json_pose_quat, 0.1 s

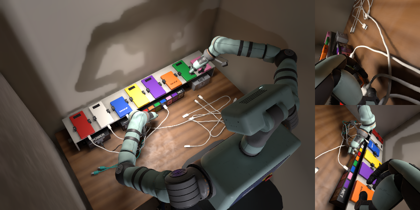R 498 -224 1043, 9 -2 -100, 26 97 0, 10, tips 15 24 90, 14 55 91, 5 37 63. L 502 61 826, 31 0 -95, 0 100 0, 13, tips 14 -22 91, 14 -58 92, 5 -36 62. Base. Camera -86 446 2074, 44 -32 -84, -56 -83 2
{"right": {"position": [0.498, -0.224, 1.043], "rotation": [0.045, 0.130, 0.990, -0.007], "gripper": 0.010, "thumb": [0.015, 0.024, 0.090], "index": [0.014, 0.055, 0.091], "middle": [0.005, 0.037, 0.063]}, "left": {"position": [0.502, 0.061, 0.826], "rotation": [0.158, -0.001, 0.987, 0.000], "gripper": 0.013, "thumb": [0.014, -0.022, 0.091], "index": [0.014, -0.058, 0.092], "middle": [0.005, -0.036, 0.062]}, "base": [0.000, 0.000, 0.000]}

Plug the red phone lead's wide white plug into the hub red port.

{"right": {"position": [0.498, -0.223, 1.043], "thumb": [0.014, 0.024, 0.090], "index": [0.014, 0.056, 0.091], "middle": [0.005, 0.037, 0.064]}, "left": {"position": [0.502, 0.062, 0.826], "gripper": 0.014, "thumb": [0.014, -0.021, 0.092], "index": [0.014, -0.056, 0.092]}}
